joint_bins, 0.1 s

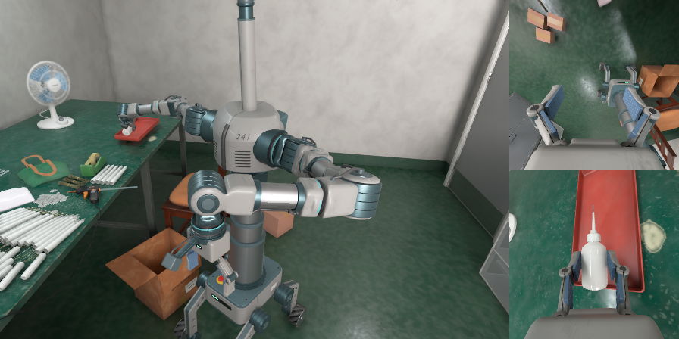R joints 109 122 -110 58 -139 60 107, -78 -968 93, -40 -63 -66, -57 74 -36, 42. L joints 116 54 -98 95 -78 97 -139, 515 309 249, 0 0 -100, 0 -100 0, 96. Torso joints 273. Base. Camera 849 668 777, -70 -53 -47, -62 78 4

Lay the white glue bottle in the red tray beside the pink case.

128 129 128 129 128 128 129 80 128 128 128 128 128 128 128 255 128 128 128 128
